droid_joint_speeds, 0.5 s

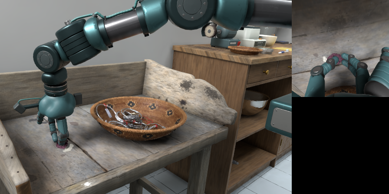R joints -48 82 38 14 59 45, 579 551 21, 9 -8 -99, 98 -15 10, 7, tips 0 -14 145, 35 102 129, 12 10 147, -12 11 147, -35 102 129. Camera -104 849 384, 70 -65 -30, -66 -75 6

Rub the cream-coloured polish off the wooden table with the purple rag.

[0.01, -0.05, 0.13, -0.03, -0.05, 0.02, 0.96, 0.000, 0.004, 0.000, 0.000, 0.000, 0.000, 0.000, 0.000, 0.000, 0.000, 0.000, 0.000, 0.000, 0.000, 0.000]
